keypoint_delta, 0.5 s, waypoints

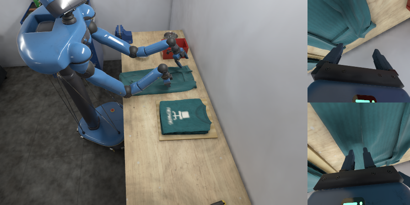R 151 1058 948, 28 94 20, -13 -17 98, 28. L 282 982 1133, 57 82 -4, 53 -32 79, 91. Base. Camera 1991, 2 81 58, 100 -3 0

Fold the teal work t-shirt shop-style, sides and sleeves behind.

R494484504497501517497495515 L502530503491499475564458520 B500500500
